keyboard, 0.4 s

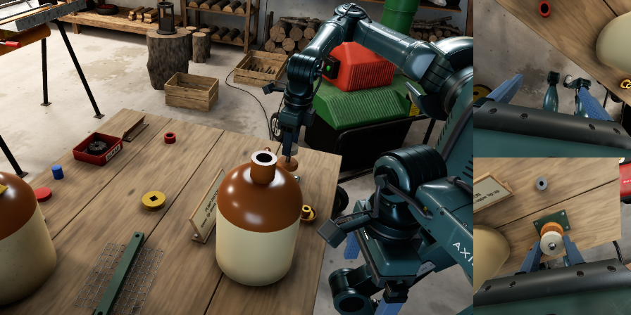R 160 527 791, -1 100 1, 45 0 90, 43. L 210 466 337, 0 100 0, -7 0 100, 110. Base. Camera 665, 3 58 81, 100 -4 0

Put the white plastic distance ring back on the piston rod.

R> f3 x4
